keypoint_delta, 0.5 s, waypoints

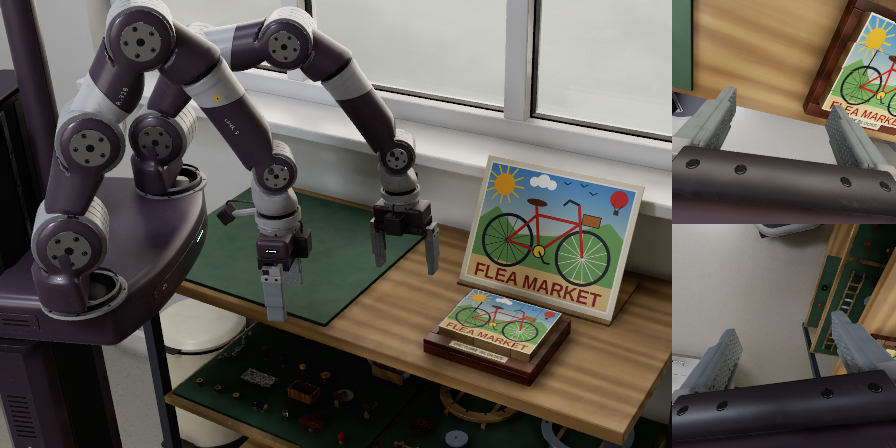R -128 834 1313, 0 100 0, 21 0 98, 94. L 77 941 1575, 5 100 -3, 89 -6 -45, 94. Base. Camera 1085, -3 48 88, 100 6 0

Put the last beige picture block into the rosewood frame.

R501500500499500501499500501 L433496561495508524482494495 B500500500
